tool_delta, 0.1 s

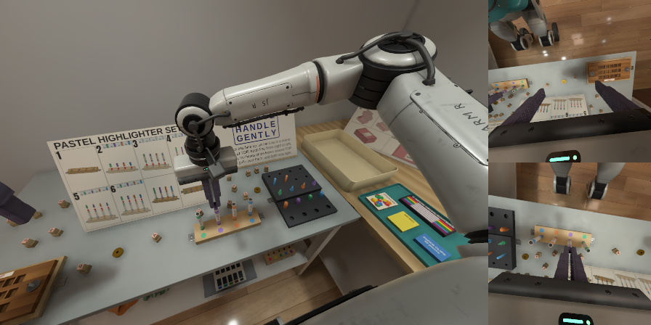R -83 387 265, 0 100 0, -95 0 -31, 6. L -398 219 107, 0 100 0, -94 0 -33, 128. Base. Head -19 42. Camera 1312, 0 67 74, 100 0 0

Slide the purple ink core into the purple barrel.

R500500515500500500494 L500500500 B500500500 E501500
